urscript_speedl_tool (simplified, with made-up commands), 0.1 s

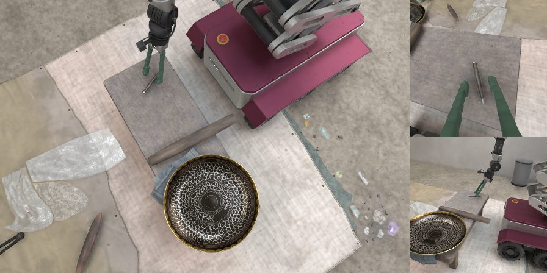R -200 988 493, -26 89 -38, -82 0 57, 48. Camera 1023, 0 97 25, 100 0 0

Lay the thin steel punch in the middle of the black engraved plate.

speedl(in_tool([-0.021, 0.008, 0.055, 0.00, 0.00, 0.00]), a=5)
rq_move(126)
